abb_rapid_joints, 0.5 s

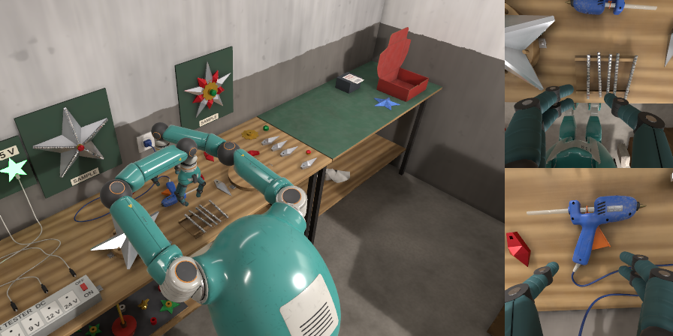R joints 129 33 -82 36 98 -94 -59, 693 -98 79, 0 0 -100, 0 100 0, 89, tips 0 -54 145, 12 53 147, -12 53 147. L joints 145 39 -82 94 -66 89 -6, 444 -51 154, 1 0 -100, -4 -100 0, 44, tips 0 31 145, 12 -30 147, -12 -30 147. Torso joints 297. Base. Camera -544 591 1223, 56 -55 -62, -69 -73 2
T_ROB_R: MoveAbsJ [129.1,32.5,-81.7,35.6,98.4,-94.2,-58.7], vmax, fine, tool0;
T_ROB_R: g_MoveTo 89.0;
T_ROB_R: Set_thumb [0.0,-53.5,145.2];
T_ROB_R: Set_index [11.5,52.6,146.5];
T_ROB_R: Set_middle [-11.5,52.6,146.5];
T_ROB_L: MoveAbsJ [144.6,38.9,-82.0,94.5,-66.3,89.3,-5.6], vmax, fine, tool0;
T_ROB_L: g_MoveTo 44.5;
T_ROB_L: Set_thumb [0.0,31.3,145.4];
T_ROB_L: Set_index [11.5,-30.2,146.6];
T_ROB_L: Set_middle [-11.5,-30.2,146.6];
Set_torso [297.3];
Set_base [0.0,0.0,0.0];

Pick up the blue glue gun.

T_ROB_R: MoveAbsJ [124.8,34.4,-81.2,43.2,96.7,-90.2,-54.2], vmax, fine, tool0;
T_ROB_R: g_MoveTo 89.6;
T_ROB_R: Set_thumb [0.0,-54.2,144.9];
T_ROB_R: Set_index [11.5,52.6,146.4];
T_ROB_R: Set_middle [-11.5,52.6,146.4];
T_ROB_L: MoveAbsJ [139.5,38.2,-84.7,98.3,-71.7,84.2,-3.3], vmax, fine, tool0;
T_ROB_L: g_MoveTo 35.9;
T_ROB_L: Set_thumb [0.0,28.3,145.8];
T_ROB_L: Set_index [11.5,-27.1,146.5];
T_ROB_L: Set_middle [-11.5,-27.1,146.5];
Set_base [-0.2,0.0,0.0];
